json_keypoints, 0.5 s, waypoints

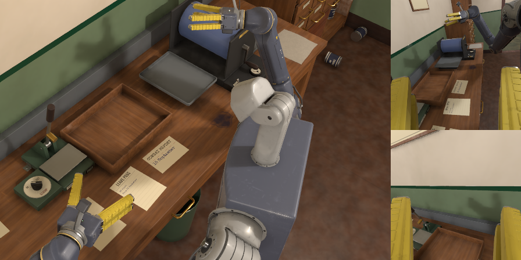R 373 -595 462, 98 19 -7, 15 -93 -34, 110. L 377 132 444, -9 -99 -11, -99 9 -6, 110. Camera 35 811 1537, 13 -65 -75, -96 -28 8
{"right": {"points": [255.9, -617.3, 470.8, 363.5, -534.5, 484.3, 383.4, -655.4, 440.5]}, "left": {"points": [386.9, 251.2, 457.3, 311.9, 138.4, 440.0, 441.3, 126.3, 448.2]}}

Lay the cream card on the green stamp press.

{"right": {"points": [262.2, -592.3, 423.8, 357.0, -498.7, 418.5, 390.2, -606.1, 389.2]}, "left": {"points": [379.9, 198.4, 419.5, 299.3, 92.7, 388.5, 427.2, 71.7, 400.8]}}
